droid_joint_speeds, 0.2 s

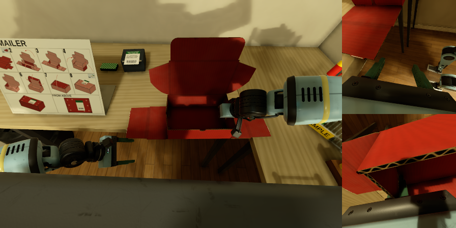R joints 117 43 -124 111 -129 54 -96, 523 -219 822, 42 2 -91, -4 100 0, 2. L joints 60 65 -82 117 -114 18 -42, 374 181 749, 29 -68 -67, -95 -15 -27, 74. Torso joints 434. Base. Head 2 56. Camera 170 3 1333, 56 2 -83, 4 -100 0

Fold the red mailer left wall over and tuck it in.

[-0.04, -0.01, 0.00, -0.04, -0.03, -0.02, 0.01, 0.99, 0.17, 0.17, 0.15, 0.34, 0.07, 0.31, 0.08, 0.33, 0.000, 0.000, 0.000, 0.00, 0.00, 0.00]
